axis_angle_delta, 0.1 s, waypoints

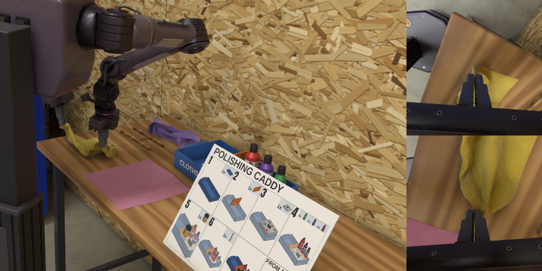R 329 -40 69, 15 14 -98, 99 -9 14, 2. L 373 152 88, 3 -17 -98, 99 -15 6, 2. Base. Camera -1156 -914 846, 87 30 -39, 36 -93 8

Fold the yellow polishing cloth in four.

right position: -0.5 0.4 -0.8; rotation: 0.75 -0.42 -0.50 1.8; gripper: 0.0
left position: -0.2 0.1 -0.3; rotation: -0.12 0.23 0.96 3.5; gripper: 0.1
base: 0.0 0.0 0.0
